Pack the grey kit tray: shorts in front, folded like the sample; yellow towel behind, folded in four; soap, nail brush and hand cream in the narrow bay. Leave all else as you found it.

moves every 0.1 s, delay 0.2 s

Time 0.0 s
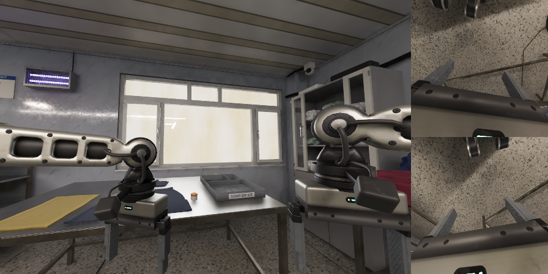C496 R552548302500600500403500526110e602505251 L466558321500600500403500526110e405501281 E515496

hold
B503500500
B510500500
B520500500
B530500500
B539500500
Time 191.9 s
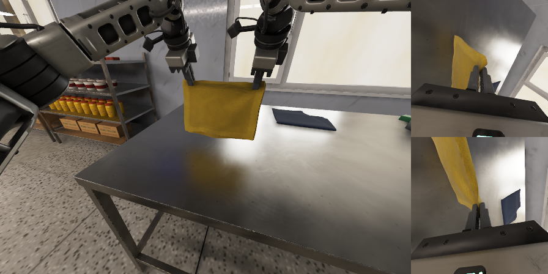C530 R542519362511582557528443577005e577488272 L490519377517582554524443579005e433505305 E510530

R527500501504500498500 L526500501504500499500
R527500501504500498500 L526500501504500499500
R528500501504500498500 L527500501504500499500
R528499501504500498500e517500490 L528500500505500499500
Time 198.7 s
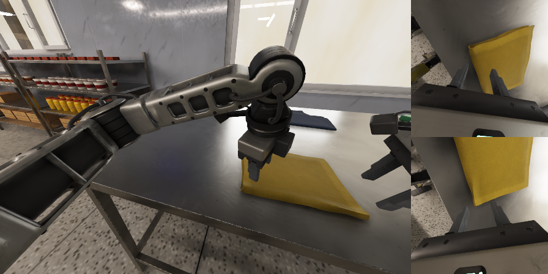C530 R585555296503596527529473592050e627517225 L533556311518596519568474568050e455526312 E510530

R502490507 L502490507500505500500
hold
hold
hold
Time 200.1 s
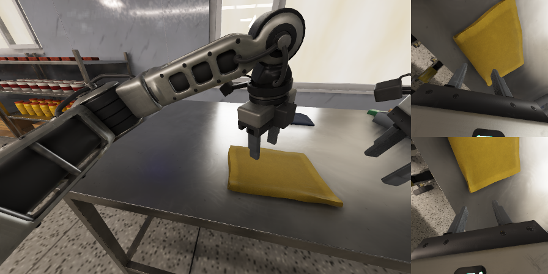C530 R586547300503597526529475592055e626511226 L535547316520597515578475557055e459521311 E510530

B500500424
B500500421
R500500499 B500500419
B500500420
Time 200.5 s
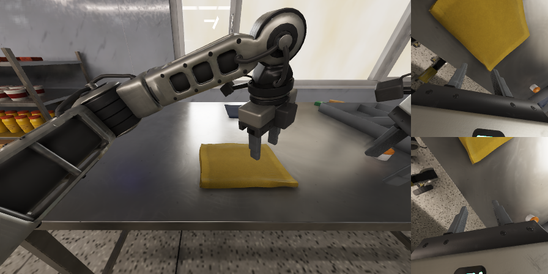C530 R587547300503597526529475592055e626512225 L535547316520597515578475557055e460520312 E510530

B500500423
B500500427
B500500432
B500500439
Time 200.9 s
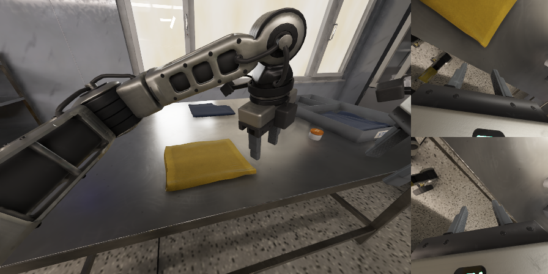C530 R587547300503597526529475592055e626512225 L535547316520597515578475557055e459520311 E510530

B500500448
R499500501 B500500458
B500500468
B500500480
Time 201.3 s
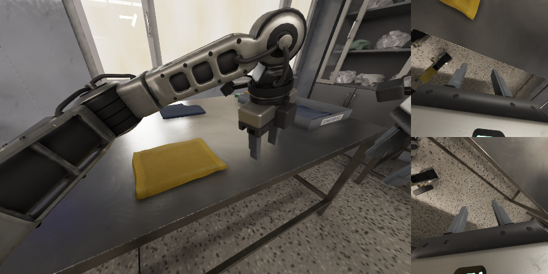C530 R587547300503597526529475592055e625512227 L535547316520597515578475557055e458520311 E510530

L499500500 B500500491
R499500501
L499500501
hold
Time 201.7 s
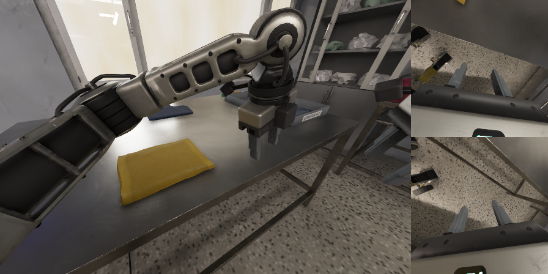C530 R586547300503597526529475592055e625512229 L535547316520597515578475557055e457520310 E510530

hold
hold
R488500500500501501500 L491500503500500501500
R475500501500503502500 L482500507e483496501
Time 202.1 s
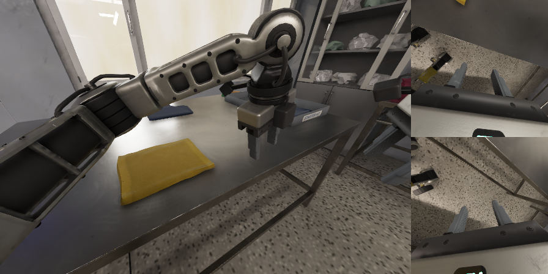C530 R586547301503597526529475592055e625511229 L535547316520597515578475557055e457521310 E510530

R467500502500504502500 L476500509500501502500
R465500502501504503500 L475500510501501502503
R463500502501504504500 L474501510501501502500e475495500
R461500502501504504503 L471501511500500502500e473491498
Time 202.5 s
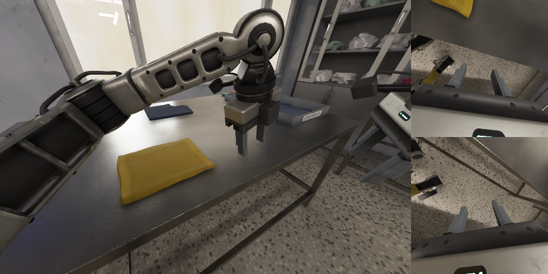C530 R576546301501597526533475591055e623508233 L527547319518597515579476557056e451519311 E510530

R459500502501504504500 L470500512500500503500
R457501502501505504500e481480520 L469500513500500503500
R456501502500505504500e478478521 L468501513501501503500
R455501503501505504500e476480522 L467501513501501503503
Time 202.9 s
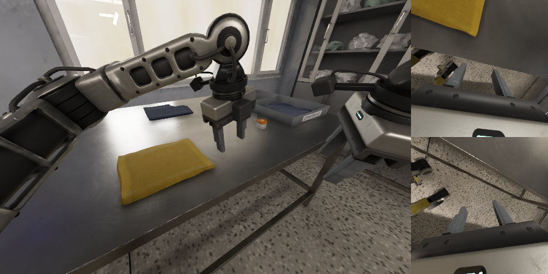C530 R559547302498596527540476588058e618501241 L515547324515598516580479556058e440518310 E510530

R455501503501505505500e475483523 L468502513501501504500e474495494
R455501504501506505503e473484522 L468502513e474492492
R455501504501506505500e471485521 L467501513500500503500
R456501504501506505500e470487520 L467501513500501504500
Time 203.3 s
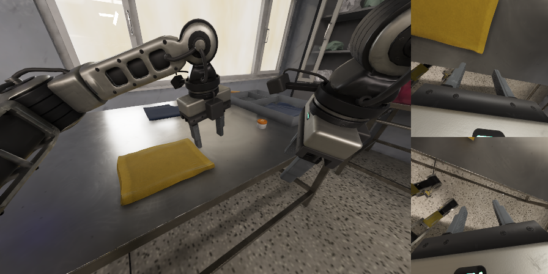C530 R537547303494596529550478584061e604491253 L499548330511598517582482555061e426517308 E510530

R457501504501506506500e470488518 L469502514501501504500
R457502504501506506500 L469502514501501504503
R459502505501506506500 L470503513501501504500
R460502506501507505503 L471503513501500504500
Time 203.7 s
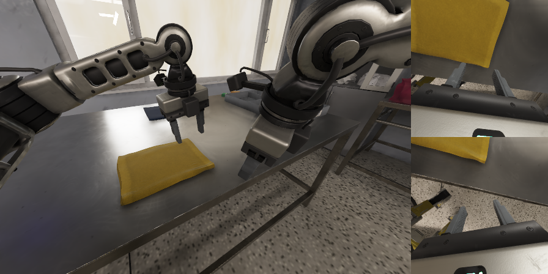C530 R521548305490595530558481579061e594486259 L488549335506598517583485554061e420518306 E510530

R462503506501507505500 L473504513501500504500
R464503506501506506500 L474504513500501503500
R467503507501506506500 L475504513501501503500
R468503508501507505500e472496507 L477504513501501504503
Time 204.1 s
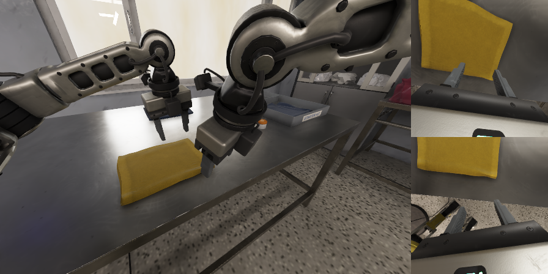C530 R504549307486594533567484573064e581483266 L475550340501598518584489553064e413519303 E510530

R470504508501507505500e473497505 L479504513501501504500
R473504508501507505503 L480504512501501504500
R476505509501506506500 L482504512501500504500
R478505509501506505500 L484505512501500504500
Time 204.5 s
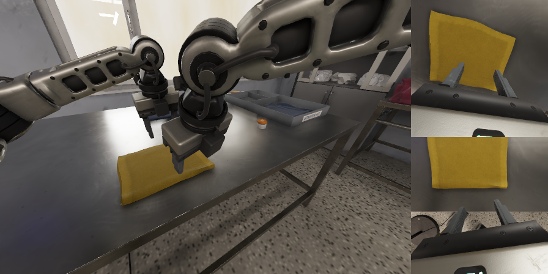C530 R491551310482592535575489566064e569482270 L466552346497598519586493551067e409520301 E510530

R481505510501506505500 L487505511500501503500
R483504510502506505500 L488505511501501503503
R486505510502506505500 L490505511501501503500
R488505510501506505503 L491506510501500503500
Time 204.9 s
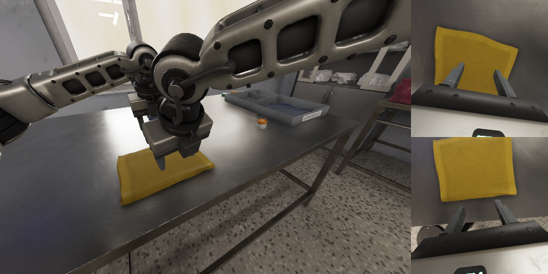C530 R482553314479590538581494558067e561483272 L459554351492598520586497550067e408521300 E510530

R490506510500506505500 L493508509500500502500
R491506510501505504500 L494511509
R493511510 L496515509
R494516510 L496519507
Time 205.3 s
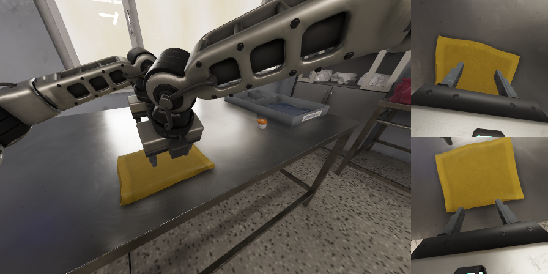C530 R477555318476588541586499551070e556485274 L456557355488597520587500550070e407522301 E510530

R496521508 L496521506
R496524507 L497523506
R497526506 L498522505
R497526505 L498521504
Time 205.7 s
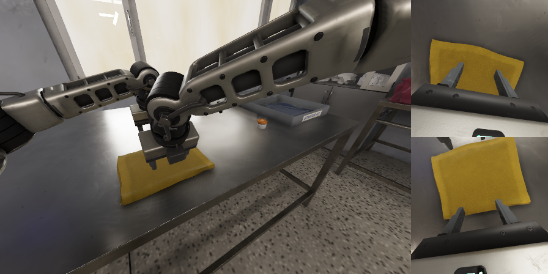C530 R475562322476587542587500550070e552488276 L454565358488597520587500550070e407526301 E510530

R497523505 L498519503
R498520504 L498517503
R499512502 L499510502
L499503500500500501500
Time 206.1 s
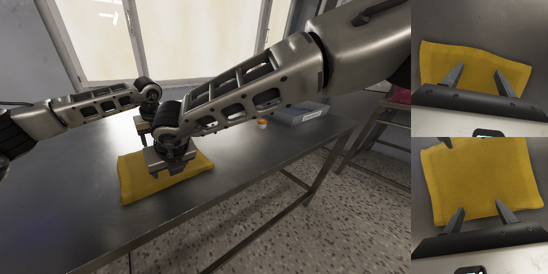C530 R473574325476587542587500550070e547493280 L453574360488597521587500550070e406530301 E510530

R500500500
hold
hold
R500501501 L500501501
L500502501
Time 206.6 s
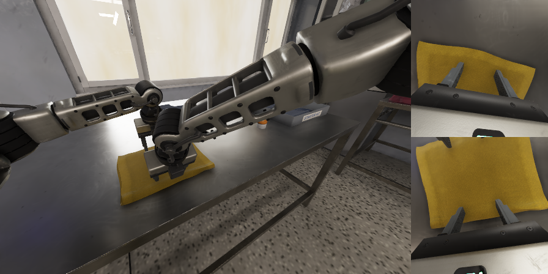C530 R473575325476587542587500550070e547494280 L453575360488597521587501550070e406531301 E510530

R499502501 L500503501
R499502501 L500502500
R499502501 L500502500
R500502501 L500502500
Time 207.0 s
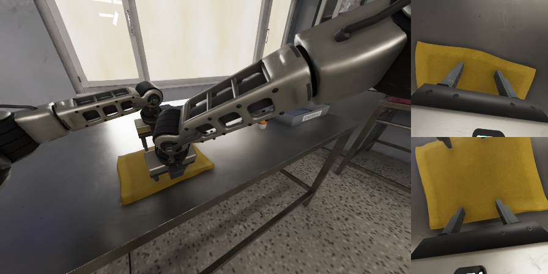C530 R473575325476587542587500550070e547494281 L453576360488597521587501550070e406531301 E510530

L499502501
R500502500 L499502501
R499502501 L500502500
L500502500
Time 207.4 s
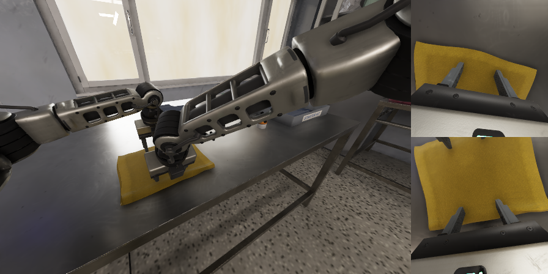C530 R473576326476587542587500550070e546495281 L453577360488597521587501550070e406531301 E510530

R500501501 L500502501
R500502500 L499502501
R499502501 L500502500
L500503500
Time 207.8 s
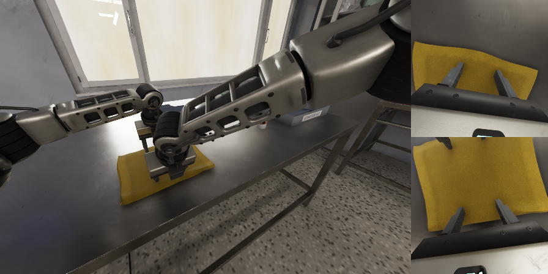C530 R473577326476587542587500550070e546495281 L453577361488597521587500550070e406531301 E510530

R500501501 L499504501
R500502501 L499505501
hold
L499503501500500500500
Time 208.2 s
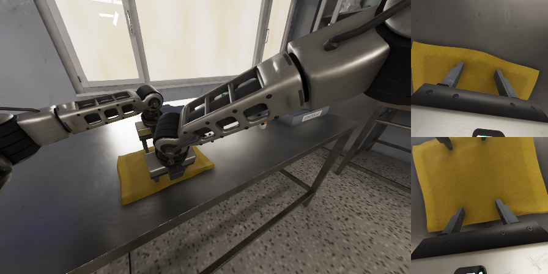C530 R472577326476587542587500550070e546496281 L452578361488597521587500550070e406532301 E510530

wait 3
R499502501
L499504500
hold
R499502501 L499504501
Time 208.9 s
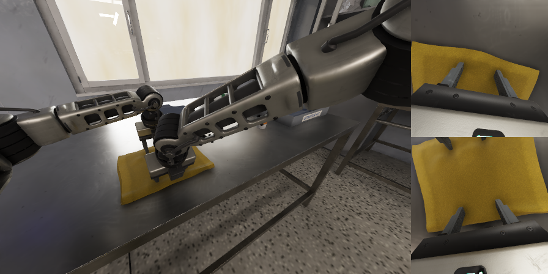C530 R472578327476587542587500550070e545496282 L452579361488597521587500550070e406532301 E510530

hold
R500503501
hold
hold
hold
R499503501
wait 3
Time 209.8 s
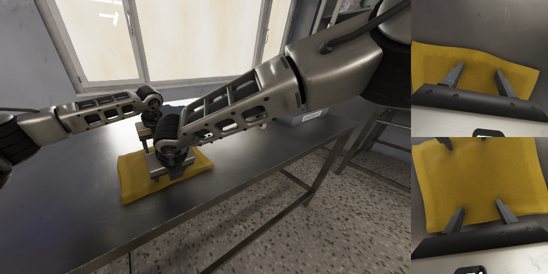C530 R472578327476587543587500550070e545496282 L452579361488597521587500550070e406532301 E510530

R500503501
R500504501499500500493 L499505501500500500493
hold
L499504500
hold
R500503500500500500494 L500504500500500500494
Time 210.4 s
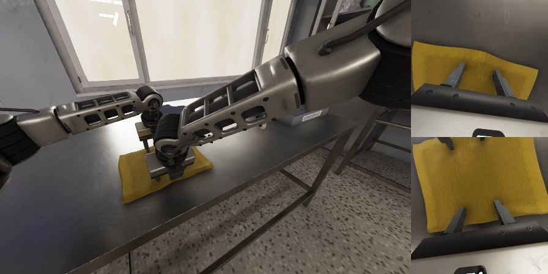C530 R472578327476587542587500550063e545497282 L452579361488597521587500550063e406532301 E510530

hold
R500504500 L500505500
L499505500499500500500
R499504500499500500494 L499505500499500500494
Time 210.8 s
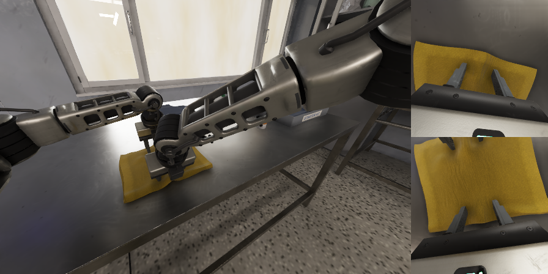C530 R472578327476587543587500550057e545496282 L452579361488597522587500550057e406532301 E510530

hold
R500504500
hold
R500504500500500499494 L500505500499500500494
hold
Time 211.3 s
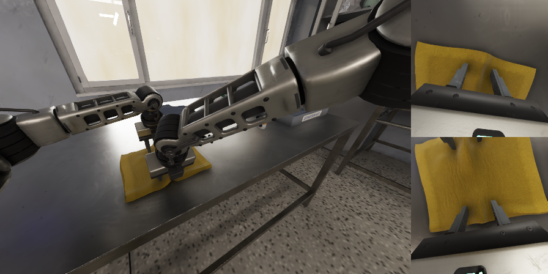C530 R472578327475587542587500550052e545497282 L452579361488597521587500550052e406532301 E510530

hold
R500505500499500500500
R500505500499500500494 L500505500500500500493
R500504500
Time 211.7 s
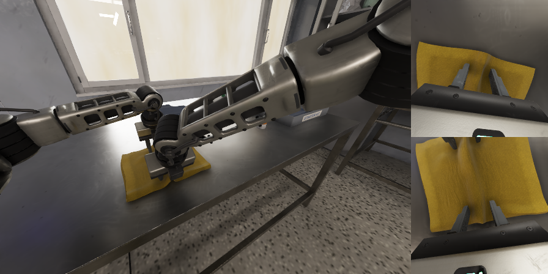C530 R472578327476587543587499550046e545496282 L452579361488597521587500550046e406532301 E510530

hold
R500505501
R500505501499500500493 L500505501499500500494
hold
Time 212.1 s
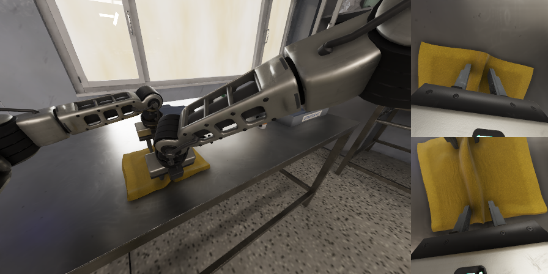C530 R472578327476587543587500550040e545497282 L452579361488597522587500550039e406532301 E510530

hold
hold
R500505500499500499494 L500505500500500500494
hold
hold
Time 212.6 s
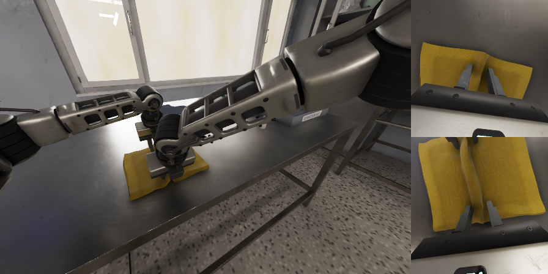C530 R472578327475587543587500550033e545497282 L452579361488597521587500550033e406532301 E510530

L499506500
R500505500499500500493 L499506500499500500493
hold
hold
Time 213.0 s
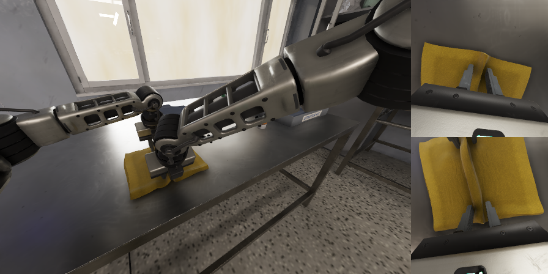C530 R472578328476587542587500550022e545497282 L452579361488597522587500550023e406532301 E510530

L500505500
R499506500500500500493 L500505500499500500492
hold
R500505499
hold
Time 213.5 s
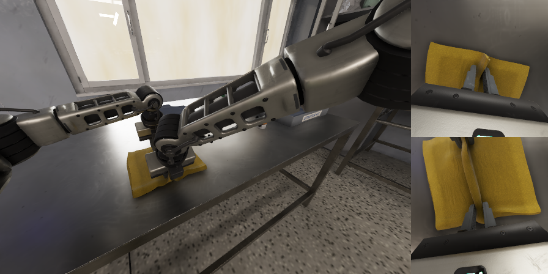C530 R472578328476587543587500549017e545497282 L452579361488597521587500550017e406532301 E510530

R500506500499500499491 L499505501500501500492
R500506500499500499491 L499505501500501500492
R500506499499500499493 L499506500499500500495
R500506499499500500493 L499505500499500501495
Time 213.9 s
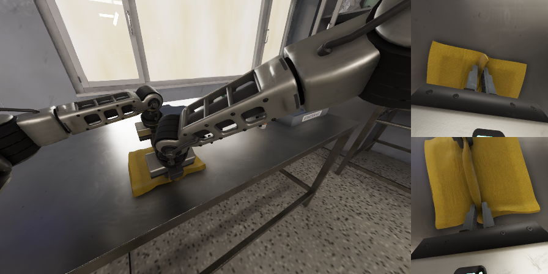C530 R472578328476587543587500550013e545497282 L452579361488597521587500550010e406532301 E510530

R500506499498500500494 L499505501499500501495
R500506500498500500494
R500506500499500499494 L499505501500500500500
hold
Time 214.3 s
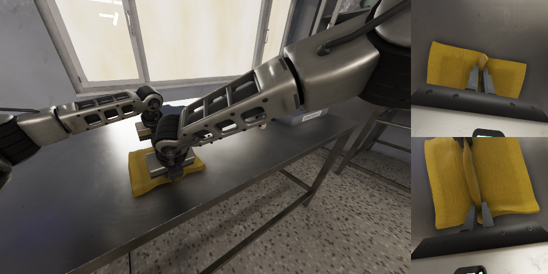C530 R472578328476587543587500550012e545497282 L452579361488597521587500550008e406532301 E510530

hold
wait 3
R500503499 L499502500
R500500499 L499499500
R500497500 L499496501
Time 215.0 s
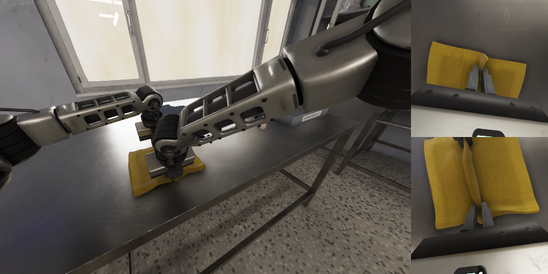C530 R472578328476587543587500549012e545497282 L452579361488597521587500550008e406532301 E510530

R500493500499500500500 L499492501
R500490500 L500489501
R500488500 L500488500
R499487500 L500487500
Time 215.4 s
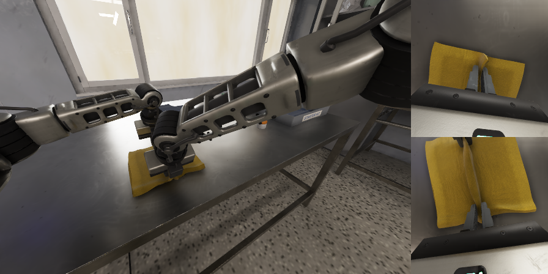C530 R472576327476587542587500550011e546496282 L452577361488597521587500550008e406531301 E510530

R500487500 L500487500
R500488500 L500487500
R500488500499499500500 L500488500
R500489500 L500489500
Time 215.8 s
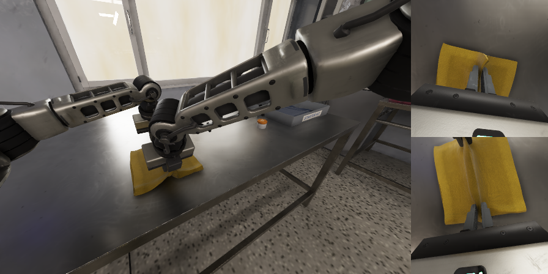C530 R472570327476588542587500549010e547494281 L452571361488597521587500550008e407529301 E510530

R500490500 L501490501
R500491500 L500491501
R500492500 L500493500
L500496500
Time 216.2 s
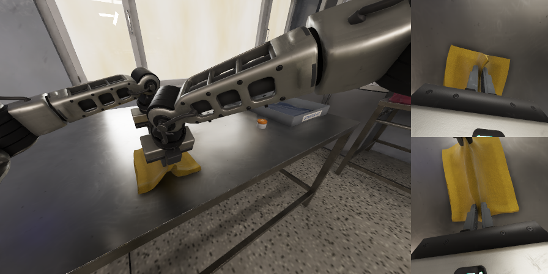C530 R472566327476588541587500550010e548494280 L452566361488597521587500550008e407527301 E510530

hold
hold
hold
hold
R500496500 L500496500
